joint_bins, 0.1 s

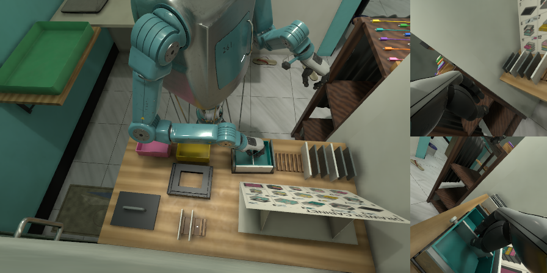R joints -11 26 -24 115 21 -52 -12, 328 -148 54, 8 -1 -100, 76 65 5, 0, tips 16 40 124, 21 54 125, 3 53 125. L joints 12 12 -35 133 -19 -106 41, 391 152 227, 8 7 -99, -96 -25 -9, 16, tips 15 -31 124, 21 -62 125, 4 -62 125. Torso joints 419. Base. Camera 420 -530 878, -32 36 -88, 81 58 -6

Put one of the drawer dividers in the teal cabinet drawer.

128 128 128 128 128 128 128 0 128 128 128 128 128 128 128 129 129 128 128 128 128 128 128 128 43 128 128 128 128 128 128 128 128 128 128 128 128 128
